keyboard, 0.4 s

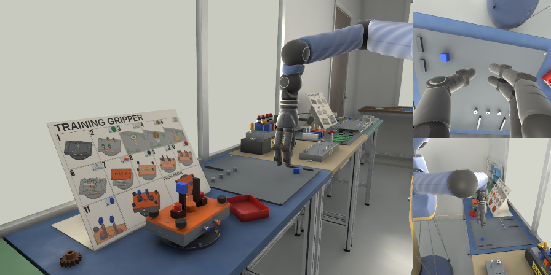R 276 262 959, -3 100 -4, -51 -5 -86, 26, tips 0 -25 177, 15 24 178, -15 23 179. Base. Camera 342, 0 19 98, 100 1 0

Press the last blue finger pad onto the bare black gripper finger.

> d53 f16 w60 q1
